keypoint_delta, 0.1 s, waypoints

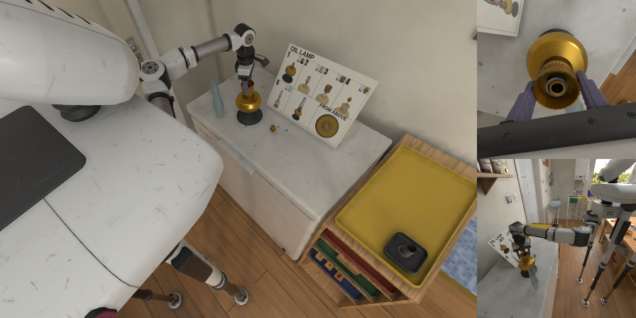R -17 638 838, 0 100 0, -24 0 -97, 59. Base. Camera 818, -8 82 57, 100 9 0

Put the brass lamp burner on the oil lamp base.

R500506500497500488503500512 B500500500
